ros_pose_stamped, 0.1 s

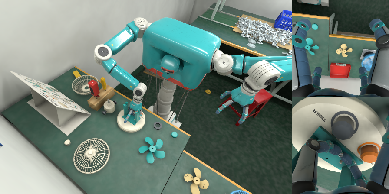R 392 -54 31, 28 0 -96, -1 100 0, 5, tips 0 -8 111, 90 0 113, 0 10 111, -90 0 113. L 262 397 368, -1 0 -100, -79 61 0, 124, tips 0 69 123, 69 0 124, 0 -69 124, -69 0 124. Base. Camera 823 265 901, -55 -31 -78, -57 82 8
right_pose: {position: {x: 0.3921, y: -0.0543, z: 0.0306}, orientation: {x: -0.006, y: 0.990, z: 0.000, w: 0.143}}
right_gripper: {position: 0.0055}
right_thumb: {thumb_x: 0.0000, thumb_y: -0.0084, thumb_z: 0.1106}
right_index: {index_x: 0.0902, index_y: 0.0000, index_z: 0.1130}
right_middle: {middle_x: 0.0000, middle_y: 0.0104, middle_z: 0.1106}
right_ring: {ring_x: -0.0903, ring_y: 0.0000, ring_z: 0.1131}
left_pose: {position: {x: 0.2616, y: 0.3971, z: 0.3677}, orientation: {x: 0.440, y: -0.898, z: 0.000, w: 0.004}}
left_gripper: {position: 0.1244}
left_thumb: {thumb_x: 0.0000, thumb_y: 0.0690, thumb_z: 0.1233}
left_index: {index_x: 0.0688, index_y: 0.0000, index_z: 0.1237}
left_middle: {middle_x: 0.0000, middle_y: -0.0688, middle_z: 0.1237}
left_ring: {ring_x: -0.0688, ring_y: 0.0000, ring_z: 0.1237}
base: {forward: 0.0000, left: 0.0000, turn_left: 0.000}

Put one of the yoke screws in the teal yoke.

right_pose: {position: {x: 0.3948, y: -0.0548, z: 0.0284}, orientation: {x: -0.006, y: 0.990, z: -0.001, w: 0.143}}
right_gripper: {position: 0.0019}
right_thumb: {thumb_x: 0.0000, thumb_y: -0.0078, thumb_z: 0.1102}
right_index: {index_x: 0.0900, index_y: 0.0000, index_z: 0.1132}
right_middle: {middle_x: 0.0000, middle_y: 0.0083, middle_z: 0.1094}
right_ring: {ring_x: -0.0903, ring_y: 0.0000, ring_z: 0.1130}
left_gripper: {position: 0.1246}
left_thumb: {thumb_x: 0.0000, thumb_y: 0.0684, thumb_z: 0.1235}
left_index: {index_x: 0.0691, index_y: 0.0000, index_z: 0.1235}
left_middle: {middle_x: 0.0000, middle_y: -0.0691, middle_z: 0.1236}
left_ring: {ring_x: -0.0691, ring_y: 0.0000, ring_z: 0.1235}
